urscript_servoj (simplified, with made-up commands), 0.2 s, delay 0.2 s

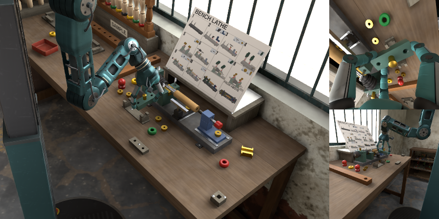R joints -41 -4 116 -41 -94 -108, 363 142 125, 11 6 -99, -78 62 -5, 68, tips 0 -27 152, 63 36 154, -23 13 152. Torso joints 813. Base. Camera -12 -1047 1093, 27 72 -64, 95 -30 7
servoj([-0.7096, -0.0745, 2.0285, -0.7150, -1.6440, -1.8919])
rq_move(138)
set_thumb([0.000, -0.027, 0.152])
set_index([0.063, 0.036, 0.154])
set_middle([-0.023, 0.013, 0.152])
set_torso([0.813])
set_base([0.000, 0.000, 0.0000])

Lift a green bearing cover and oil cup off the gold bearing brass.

servoj([-0.7337, -0.2290, 1.9408, -0.6915, -1.5813, -1.7707])
rq_move(163)
set_thumb([-0.001, -0.010, 0.145])
set_index([0.045, 0.028, 0.156])
set_middle([-0.005, -0.003, 0.141])
set_base([0.000, 0.000, -0.0004])
